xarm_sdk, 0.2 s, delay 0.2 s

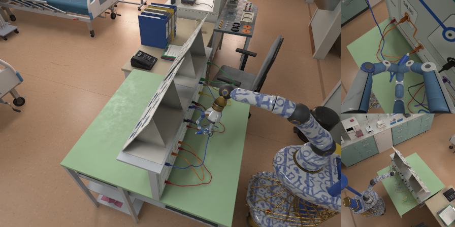R 670 179 262, 24 47 -85, 49 -81 -32, 0, tips 0 -7 133, 6 4 130, -6 8 134. Base. Camera 578 868 1185, 25 -61 -75, -93 -37 0
arm.set_servo_cartesian([669.7, 178.9, 262.2, -159.6, -25.2, 22.2])
arm.set_gripper_position(0)
arm.move_thumb(0.0, -7.3, 133.2)
arm.move_index(6.1, 3.5, 130.3)
arm.move_middle(-6.0, 7.5, 134.1)
base.move(0.0, 0.0, 0.0)

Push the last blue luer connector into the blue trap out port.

arm.set_servo_cartesian([694.1, 176.3, 269.3, -141.3, -36.2, 1.3])
arm.set_gripper_position(15)
arm.move_thumb(0.0, 6.2, 122.7)
arm.move_index(-6.9, -4.3, 118.3)
arm.move_middle(11.9, -6.5, 116.0)
base.move(0.1, 0.0, 0.0)
